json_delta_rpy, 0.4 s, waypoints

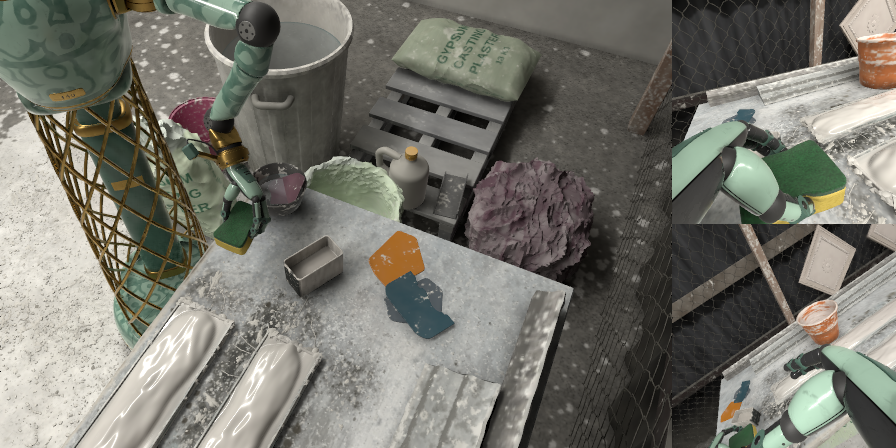R 407 -97 1210, -22 91 -35, 95 13 -27, 81, tips 13 -10 103, 18 89 104, 3 90 105. L 378 237 900, 42 -42 -80, -71 -70 0, 46, tips 13 -10 104, 18 -69 106, 3 -69 106. Camera 1077 211 1789, -58 18 -80, 32 95 -2

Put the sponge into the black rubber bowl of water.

{"right": {"position": {"x": -0.2, "y": 0.0, "z": 0.0}, "rotation": {"roll": 0.0, "pitch": -0.1, "yaw": 0.0}}, "left": {"position": {"x": -9.8, "y": 9.0, "z": 0.9}, "rotation": {"roll": 2.6, "pitch": 1.6, "yaw": -3.0}, "grip": 0.39, "thumb": {"thumb_x": 0.1, "thumb_y": -5.7, "thumb_z": 0.6}, "index": {"index_x": -0.1, "index_y": 2.6, "index_z": -0.1}, "middle": {"middle_x": 0.0, "middle_y": 2.5, "middle_z": -0.3}}}
